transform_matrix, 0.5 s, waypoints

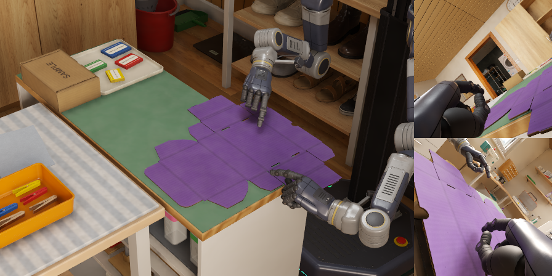R 438 -43 850, 36 15 -92, 61 71 35, 0, tips 33 78 95, 29 110 122, 5 40 64, -10 38 59, -22 37 54. L 605 277 865, 28 -74 -61, -23 56 -79, 0, tips 33 -78 94, 28 -110 122, 6 -40 64, -10 -37 59, -22 -37 54. Base. Camera 1479 1178 1954, -47 -65 -59, -82 57 1
right matrix: -0.707 0.606 0.364 0.438 0.686 0.713 0.145 -0.043 -0.172 0.353 -0.920 0.850; gripper: 0.000; thumb: 0.033 0.078 0.095; index: 0.029 0.110 0.122; middle: 0.005 0.040 0.064; ring: -0.010 0.038 0.059; little: -0.022 0.037 0.054
left matrix: -0.931 -0.231 0.284 0.605 -0.366 0.565 -0.740 0.277 0.011 -0.792 -0.610 0.865; gripper: 0.000; thumb: 0.033 -0.078 0.094; index: 0.028 -0.110 0.122; middle: 0.006 -0.040 0.064; ring: -0.010 -0.037 0.059; little: -0.022 -0.037 0.054
base: 0.000 0.000 0.000

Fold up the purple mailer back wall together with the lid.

right matrix: -0.706 0.607 0.364 0.439 0.687 0.712 0.145 -0.044 -0.171 0.352 -0.920 0.850; ring: -0.010 0.037 0.060; little: -0.022 0.037 0.055
left matrix: -0.940 -0.201 0.278 0.611 -0.342 0.541 -0.768 0.274 0.004 -0.817 -0.577 0.866; little: -0.022 -0.036 0.055
